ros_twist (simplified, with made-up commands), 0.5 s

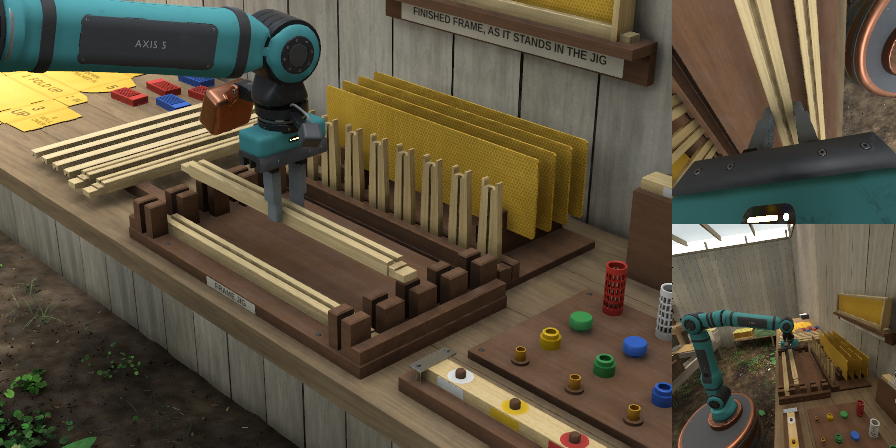R 611 -229 924, 0 0 -100, -96 29 0, 27. Base. Camera -499 -1037 1550, 76 50 -43, 54 -84 -2

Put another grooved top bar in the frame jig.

twist: {linear: {x: 0.002, y: -0.003, z: -0.027}, angular: {x: -0.02, y: 0.01, z: 0.00}}
gripper: {position: 0.000}
cmd_vel: {linear: {x: 0.000, y: 0.000}, angular: {z: 0.000}}
